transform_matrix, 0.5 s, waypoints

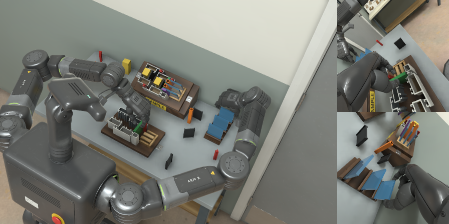R 664 -288 74, 34 0 -94, 0 100 0, 37, tips 15 9 124, 15 79 125, 6 44 67, -10 41 59, -21 40 54. L 410 -32 87, 1 -5 -100, -4 100 -5, 6, tips 15 -31 125, 16 -62 126, 6 -43 73, -9 -40 65, -21 -39 60. Base. Camera -345 -509 1277, 57 27 -78, 50 -86 7
right matrix: -0.941 0.003 0.338 0.664 0.003 1.000 0.000 -0.288 -0.338 0.000 -0.941 0.074; gripper: 0.037; thumb: 0.015 0.009 0.124; index: 0.015 0.079 0.125; middle: 0.006 0.044 0.067; ring: -0.010 0.041 0.059; little: -0.021 0.040 0.054
left matrix: -0.999 -0.038 0.009 0.410 -0.038 0.998 -0.047 -0.032 -0.007 -0.047 -0.999 0.087; gripper: 0.006; thumb: 0.015 -0.031 0.125; index: 0.016 -0.062 0.126; middle: 0.006 -0.043 0.073; ring: -0.009 -0.040 0.065; little: -0.021 -0.039 0.060
base: 0.000 0.000 0.000

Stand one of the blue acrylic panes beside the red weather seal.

right matrix: -0.941 0.011 0.337 0.654 0.010 1.000 -0.005 -0.270 -0.337 -0.002 -0.941 0.134; gripper: 0.022; thumb: 0.016 0.029 0.123; index: 0.017 0.060 0.122; middle: 0.006 0.044 0.063; ring: -0.010 0.041 0.057; little: -0.021 0.041 0.052
left matrix: -0.978 -0.208 0.014 0.411 -0.209 0.977 -0.043 0.026 -0.005 -0.045 -0.999 0.097; gripper: 0.039; thumb: 0.015 -0.009 0.125; index: 0.015 -0.085 0.126; middle: 0.006 -0.044 0.075
